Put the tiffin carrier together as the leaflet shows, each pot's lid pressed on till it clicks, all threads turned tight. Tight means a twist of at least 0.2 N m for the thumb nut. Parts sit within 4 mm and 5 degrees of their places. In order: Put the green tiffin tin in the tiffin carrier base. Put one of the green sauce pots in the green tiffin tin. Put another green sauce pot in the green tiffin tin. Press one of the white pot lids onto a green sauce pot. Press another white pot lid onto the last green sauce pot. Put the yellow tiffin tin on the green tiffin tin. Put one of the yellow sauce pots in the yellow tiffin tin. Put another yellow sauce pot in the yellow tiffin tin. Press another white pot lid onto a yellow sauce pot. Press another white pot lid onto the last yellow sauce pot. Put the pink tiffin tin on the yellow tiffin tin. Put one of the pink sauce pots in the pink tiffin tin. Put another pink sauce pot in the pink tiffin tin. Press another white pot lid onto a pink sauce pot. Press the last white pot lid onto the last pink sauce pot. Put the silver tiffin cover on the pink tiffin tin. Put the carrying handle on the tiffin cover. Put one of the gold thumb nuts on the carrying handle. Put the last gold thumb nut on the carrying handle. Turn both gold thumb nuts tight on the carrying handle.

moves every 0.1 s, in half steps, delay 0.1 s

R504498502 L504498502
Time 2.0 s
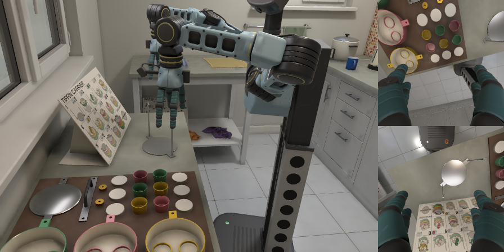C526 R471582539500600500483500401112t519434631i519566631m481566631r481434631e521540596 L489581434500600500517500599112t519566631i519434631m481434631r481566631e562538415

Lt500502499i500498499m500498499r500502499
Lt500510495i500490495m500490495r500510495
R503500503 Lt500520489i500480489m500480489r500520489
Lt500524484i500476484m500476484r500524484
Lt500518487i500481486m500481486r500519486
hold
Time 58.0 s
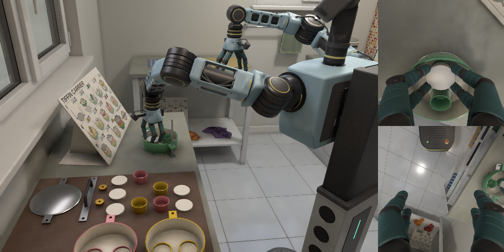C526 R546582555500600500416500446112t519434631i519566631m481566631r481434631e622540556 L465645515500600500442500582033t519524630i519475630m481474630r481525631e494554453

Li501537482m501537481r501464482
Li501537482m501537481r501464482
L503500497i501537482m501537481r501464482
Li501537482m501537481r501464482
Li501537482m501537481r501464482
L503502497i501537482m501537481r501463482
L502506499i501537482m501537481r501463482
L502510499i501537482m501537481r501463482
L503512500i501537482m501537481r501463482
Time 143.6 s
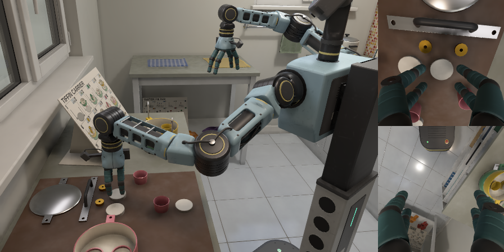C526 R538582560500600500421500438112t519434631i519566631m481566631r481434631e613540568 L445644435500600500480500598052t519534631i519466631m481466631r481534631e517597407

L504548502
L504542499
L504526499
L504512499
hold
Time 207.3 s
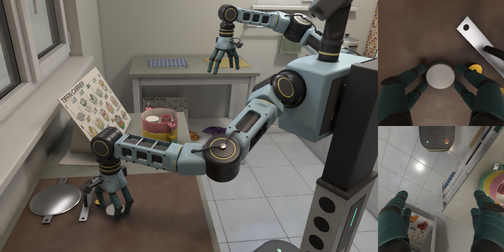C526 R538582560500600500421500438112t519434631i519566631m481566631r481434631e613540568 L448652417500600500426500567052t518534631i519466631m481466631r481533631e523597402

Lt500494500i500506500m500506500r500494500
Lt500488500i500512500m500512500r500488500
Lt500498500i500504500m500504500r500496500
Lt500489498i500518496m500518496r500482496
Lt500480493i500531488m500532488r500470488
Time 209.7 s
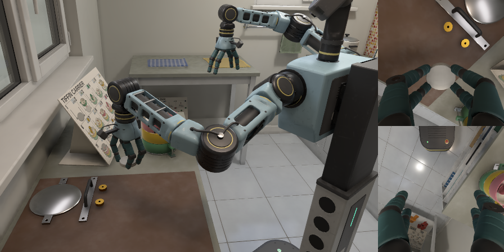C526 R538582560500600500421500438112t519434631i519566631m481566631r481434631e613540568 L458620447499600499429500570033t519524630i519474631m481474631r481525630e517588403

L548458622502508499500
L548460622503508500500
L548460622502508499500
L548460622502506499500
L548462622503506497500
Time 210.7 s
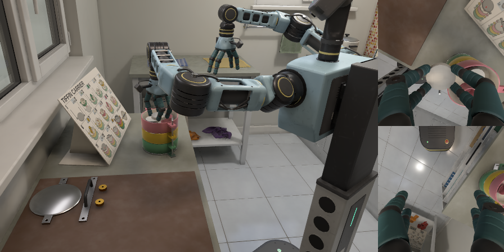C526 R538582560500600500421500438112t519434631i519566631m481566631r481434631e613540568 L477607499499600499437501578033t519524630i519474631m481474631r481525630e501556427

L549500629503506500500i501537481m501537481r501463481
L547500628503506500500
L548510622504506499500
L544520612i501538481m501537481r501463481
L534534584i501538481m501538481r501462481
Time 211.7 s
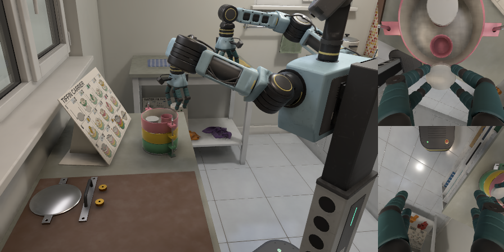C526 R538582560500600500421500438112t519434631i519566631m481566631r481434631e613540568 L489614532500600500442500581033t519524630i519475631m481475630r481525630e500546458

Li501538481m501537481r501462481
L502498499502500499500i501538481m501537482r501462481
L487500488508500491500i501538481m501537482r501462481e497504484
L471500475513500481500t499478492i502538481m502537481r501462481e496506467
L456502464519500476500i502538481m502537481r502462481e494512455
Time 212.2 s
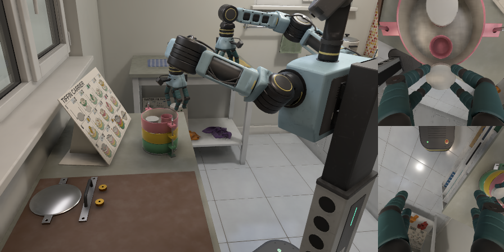C526 R538582560500600500421500438112t519434631i519566631m481566631r481434631e613540568 L487614531504600503442500581033t519524630i519475631m481475630r481525630e499546455

L450506459519498473500i502538482m502537482r502462481e494516455
L453518463i502537481m502537482r502462481e495514473
L463528471508500491500i502537481m502537482r502462481e498506488
L480532483502500499500i502537482m502537482r502463481
L494526492i502537482m502537482r502463481
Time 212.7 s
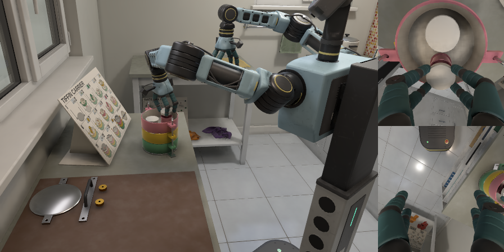C526 R538582560500600500421500438112t519434631i519566631m481566631r481434631e613540568 L478619524517598513441500581033t519524630i519475630m481475630r481525630e498548448

L504516499i502537481m502537481r502463481
L511508504i502537481m502537481r502462481
L512504505493500511500i502538481m502537481r502462481
L509502505487500519500i502538481m502537481r502462481
L508502504481500527500i502538481m502537481r502462481
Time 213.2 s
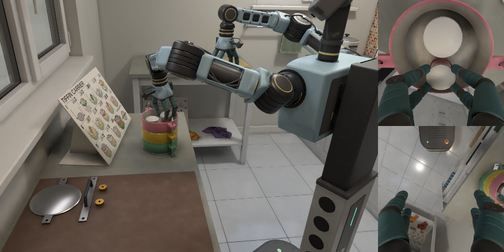C526 R538582560500600500421500438112t519434631i519566631m481566631r481434631e613540568 L478621525512599509441500581033t519524630i519475631m481475630r481525630e499547450

L508504504481500527500i502538481m502537481r502462481
L507504502486500520500i502538481m502537482r502462481
L504504499i502537481m502537482r502462481
Li502537481m502537481r502462481
Li502537481m502537481r502462481
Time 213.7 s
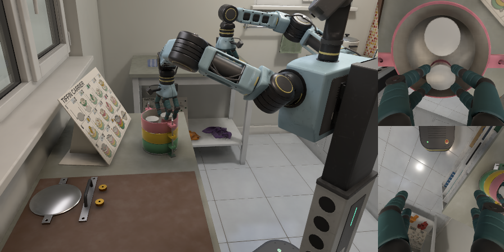C526 R538582560500600500421500438112t519434631i519566631m481566631r481434631e613540568 L479622525499600500441500581033t519524630i519475630m481475630r481525630e500543455

L502500499i502538481m502537482r502462481
Li502538481m502537482r502462481
Li502538481m502537482r502462481
Li502538481m502537482r502462481
L502502499i502538481m502537482r502462481
L502506499i502538481m502537482r502462481
L503510500i502537481m502537482r502462481
L503512500i502537481m502537482r502462481
L503516500i502538481m502537482r502462481
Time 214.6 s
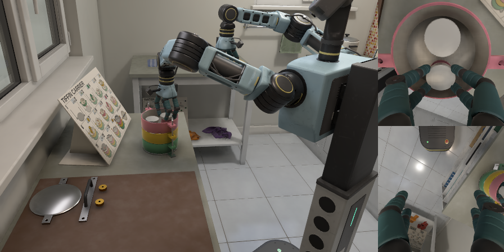C526 R538582559500600500421500438112t519434631i519566631m481566631r481434631e613540568 L479623525499600500441500581033t519524630i519475630m481475630r481525630e500544455

L502518499i502538481m502537481r502462480
L502518499i502538481m503537481r502462480
Lt499477490r500462481
hold
hold
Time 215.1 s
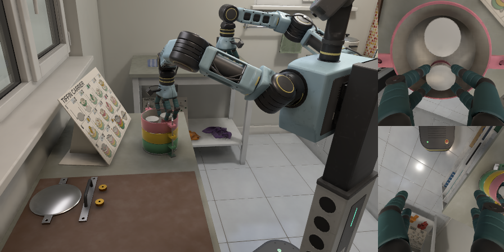C526 R538582560500600500421500438112t519434631i519566631m481566631r481434631e613540568 L479623525499600500441499581033t519524629i519475630m481475630r481525630e500544456

L502520499
L502522499
hold
L502522499
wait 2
L502516499
L502510499t499482494i500530488m500529488r500470488
L502504499t500494498i500511497m500511497r500489497
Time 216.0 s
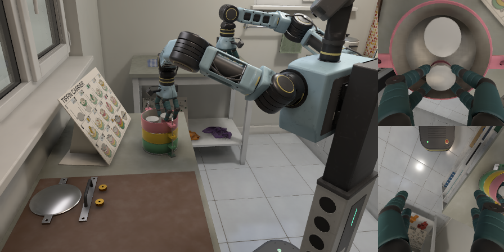C526 R538582560500600500421500438112t519434631i519566631m481566631r481434631e613540568 L479623525499600500441499581033t519524629i519475630m481475630r481525630e500544456

L502496499t500501500i500499500m500499500r500501500
L502482499t500503500i500497500m500497500r500503500
L503466497t500503500i500497500m500497500r500503500
L504444499r500502500
L506428498t500501500
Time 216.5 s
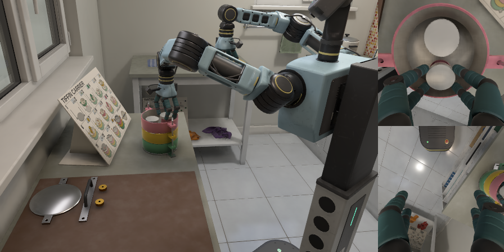C526 R538582560500600500421500438112t519434631i519566631m481566631r481434631e613540568 L479619525500600500441500581042t520528629i519470630m481471630r481529630e501542454

L504424499i500499500m500499500r500502500
L504430499t499502501i500498500m500499500r500503500e506488495
L503454500t499503502m500498501e503494500
Lr500502501
hold
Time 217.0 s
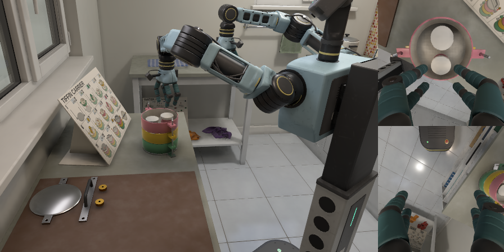C526 R538582560500600500421500438112t519434631i519566631m481566631r481434631e613540568 L479607525500600500441500581046t519531631i519469630m481469631r481531630e502539453

L503498500t500501500
Li500499501
hold
B496506496
B490517490
B483531483
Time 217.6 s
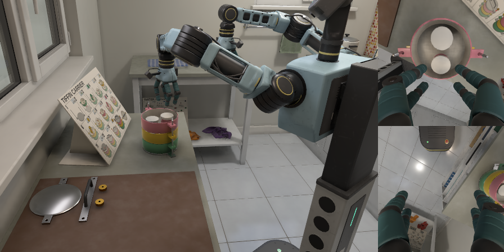C526 R538582560500600500421500439112t519434631i519566631m481566631r481434631e613540565 L479606525499600499442500581048t519532631i519468631m481468631r481532631e501539451

B478542478
B473550473
B470555470
B469557469
B470555470
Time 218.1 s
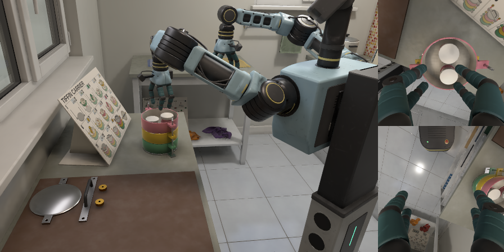C526 R535582541500600500416500446112t519434631i519566631m481566631r481434631e610540539 L472606512500600500449500586048t519532631i519468631m481468631r481532631e487539436

B473550473
L504498502 B477542477
B483532482
B489519489
hold
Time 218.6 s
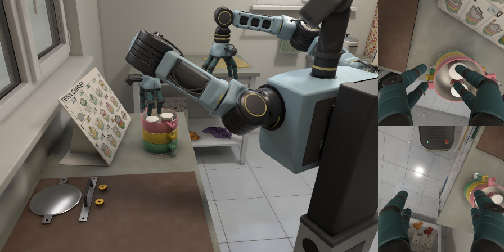C526 R530582524500600500411501453112t519434631i519566631m481566631r481434631e606540520 L465606501500600500457500590048t519532631i519468631m481468631r481532631e476539427

hold
hold
hold
hold
hold
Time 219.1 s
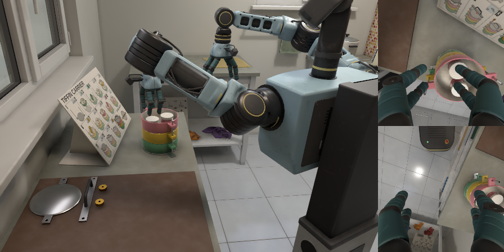C526 R530582525500600500411500454112t519434631i519566631m481566631r481434631e606540519 L466606502500600500457500590048t519532631i519468631m481468631r481532631e476539426

hold
hold
hold
hold
hold
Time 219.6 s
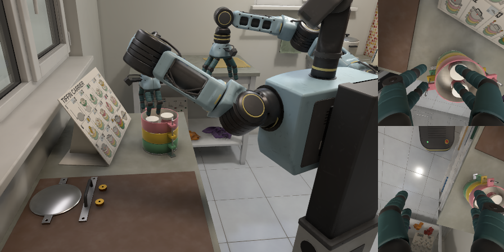C526 R530582525500600500411500454112t519434631i519566631m481566631r481434631e606540519 L466606502499600500457500590048t519532631i519468631m481468631r481532631e476539426

L486502480500496500500t500502500i500498500m500498500r500502500
L469506460500486500500t500514500i500486500m500486500r500514500
L450514440500466500500t500526500i500474500m500474500r500526500
L439522428500444500500t500532498i500466497m500465497r500535497
L438524427500428500500t500536490i500462489m500462489r500538489
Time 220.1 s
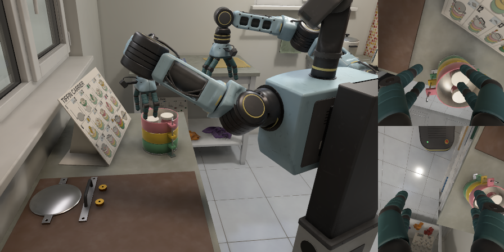C526 R530582525500600500411500454112t519434631i519566631m481566631r481434631e606540519 L458609493500600500443500582096t519557631i519445632m481445632r481555632e473541419

L442524431500420500500t500527489i500471488m500471488r500529488
L446522436500418500500e490524457
L447522437498418501500
L446524436498416501500
L445524434498416501500i500499499
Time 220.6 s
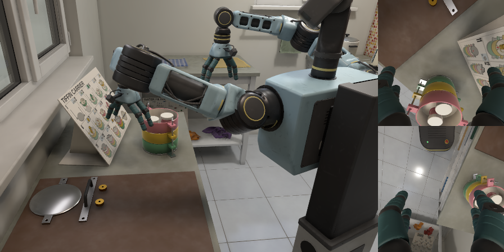C526 R530582525500600500411500454112t519434631i519566631m481566631r481434631e606540519 L446613481500600501408500540112t519584621i519417621m481417620r481583621e471546408

L446524436500416500500
L446522436500418500500
L447522437498418501500
L446522436498418501500e497528471
L446522436498418501500
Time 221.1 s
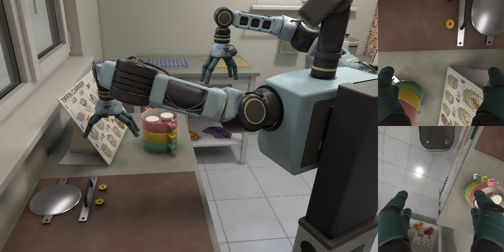C526 R530582525500600500411500454112t519434631i519566631m481566631r481434631e606540519 L434619467500600501402500479112t519584620i519416620m481417620r481584620e471551400

L446524436500416500500
L447524434498416501500
L447524434498416501500
L447522434498418501500
L446522436498418501500
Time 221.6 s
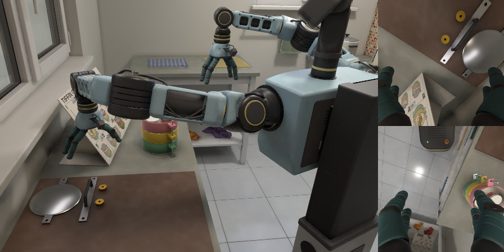C526 R530582525500600500411500454112t519434631i519566631m481566631r481434631e606540519 L421624454500600501433501425112t519584620i519417620m481417620r481584620e470556395

L446522436498418501500
L446524436498416501500
L443526433500418500500
L439532428500422503500
L438546427500438503500
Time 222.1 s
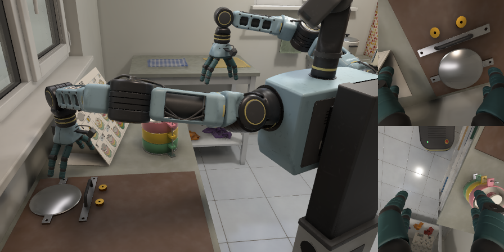C526 R530582525500600500411500454112t519434631i519566631m481566631r481434631e606540519 L408630440501600500489501401112t519584620i519417620m481417620r481584620e470559397

L444560430500458503500
L459566448
L477560470
L493540488498500501500
hold
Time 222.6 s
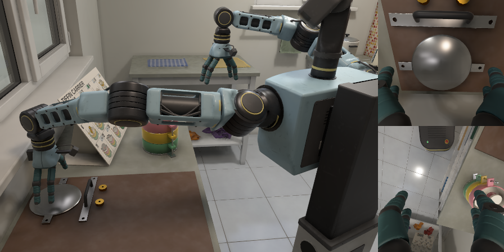C526 R530582525500600500411500454112t519434631i519566631m481566631r481434631e606540519 L398644428500600500514500401112t519584620i519417620m481417620r481584620e467564404

hold
hold
hold
hold
hold
hold
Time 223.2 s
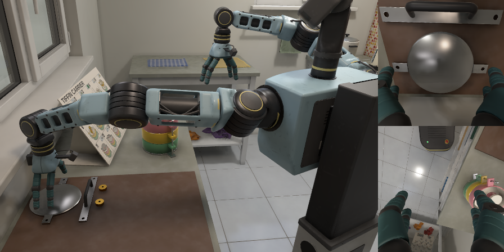C526 R530582525500600500411500454112t519434631i519566631m481566631r481434631e606540519 L398644428500600500514500401112t519584620i519417620m481417620r481584620e467564405

L506496498
hold
L506496498
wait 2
L510514502
L513532503
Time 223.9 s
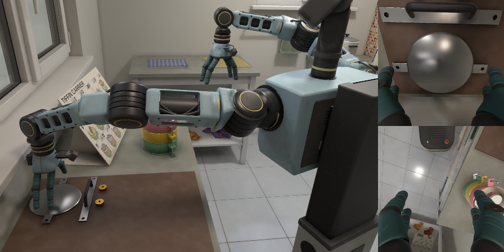C526 R530582525500600500411500454112t519434631i519566631m481566631r481434631e606540519 L398645428500600500514500401112t519584620i519417620m481417620r481584620e467564405

L513546503
L510548502e495516531
L510540502502502499500e495506546
L506524500e497496552
L502506499501500502500e498494538
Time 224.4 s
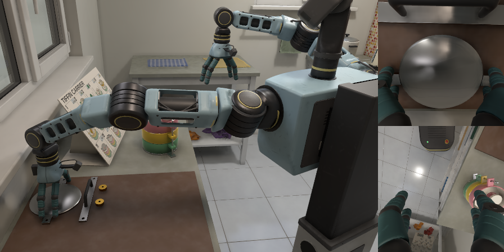C526 R530582525500600500411500454112t519434631i519566631m481566631r481434631e606540519 L399655429501600500513500401112t519584620i519417620m481417620r481584620e466566411

Le501496520
hold
hold
hold
Rt500506500i500494500m500494500r500506500 L506498482
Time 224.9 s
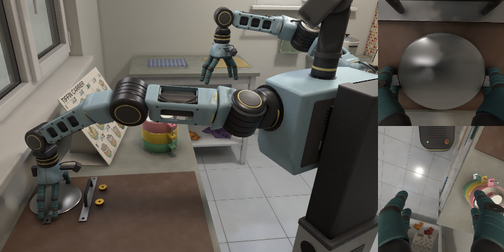C526 R530582525500600500411500454112t519434631i519566631m481566631r481434631e606540519 L399654429500600500513500401112t519584620i519417620m481417620r481584620e466565413

Rt500512500i500488500m500488500r500512500 L508498462
Rt500511500i500489500m500489500r500511500 L510498434
Rt500511500i500489500m500489500r500511500 L510496413
Rt500511500i500489500m500489500r500511500 L512496396500506500500
Rt500511500i500489500m500489500r500511500 L514498386500512500500
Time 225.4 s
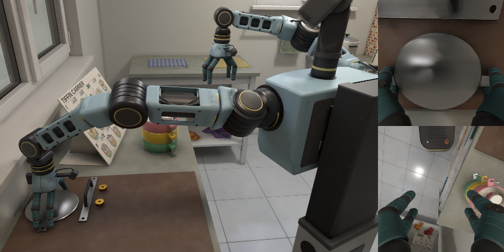C526 R530582525500600500411500454083t519451631i519550632m481550632r481450632e606540519 L400654415500600501513501401112t519584620i519416620m481416620r481584620e467563404

Rt500511500i500490500m500490500r500510500 L515498381498520501500
Rt500511500i500490500m500490500r500510500 L517500381498528501500
Rt500511500i500489500m500489500r500511500 L524500383497536500500
Rt500512499i500489499m500489499r500511499 L532500389497544500500
Rt500505499i500489499m500489499r500511499 L550498401497546500500
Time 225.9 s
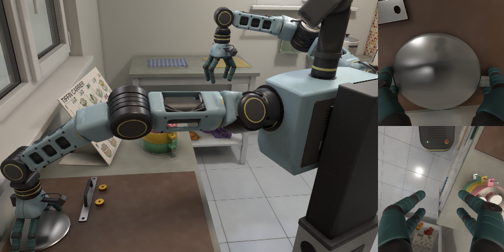C526 R530582525500600500411500454049t519469631i519535631m481535631r481465631e606540519 L403655391500600501491501400112t519584620i519416620m481416620r481584620e471563391

Rt500505500i500495500m500495500r500505500 L567498412497548500500
Ri500495500m500495500r500505500 L586498425497548500500
Rt500503499i500496499m500496499r500504499 L599498435497548500500
Rt500509498i500486497m500486497r500514497 L605498445497546500500
Rt500503499i500496499m500496499r500504499 L608498454497546500500
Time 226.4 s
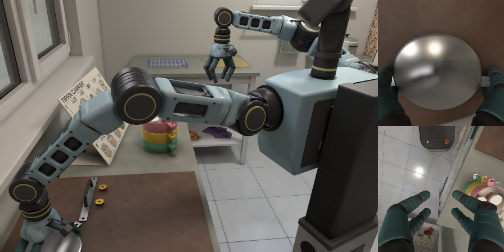C526 R530582525500600500411500454032t519476630i519524630m481524630r481476630e606540519 L419655375499600501456501410112t519584620i519416620m481416620r481584620e476548387

Rt500498501i500502501m500502501r500498501 L607498472499548498500r500499500
L608498495499548498500
L600498528499548498500
L589498556499548498500
L576498577499548498500r500502499
